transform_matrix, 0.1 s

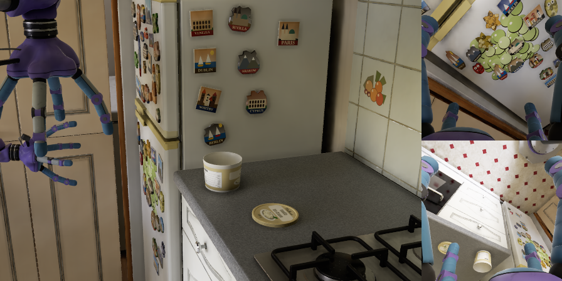R 386 -439 1242, 0 0 -100, 41 91 0, 195, tips 0 -110 179, 109 0 179, 0 109 179, -109 0 179. L 623 309 906, 91 -41 -7, -41 -91 7, 195, tips 0 110 179, 110 0 179, 0 -110 179, -110 0 179. Camera 161 -1419 1545, 49 81 -32, 86 -52 0
right matrix: -0.914 0.406 0.000 0.386 0.406 0.914 0.000 -0.439 0.000 0.000 -1.000 1.242; gripper: 0.195; thumb: 0.000 -0.110 0.179; index: 0.109 0.000 0.179; middle: 0.000 0.109 0.179; ring: -0.109 0.000 0.179
left matrix: 0.091 -0.409 0.908 0.623 0.031 -0.910 -0.413 0.309 0.995 0.066 -0.070 0.906; gripper: 0.195; thumb: 0.000 0.110 0.179; index: 0.110 0.000 0.179; middle: 0.000 -0.110 0.179; ring: -0.110 0.000 0.179

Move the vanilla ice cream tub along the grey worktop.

stay
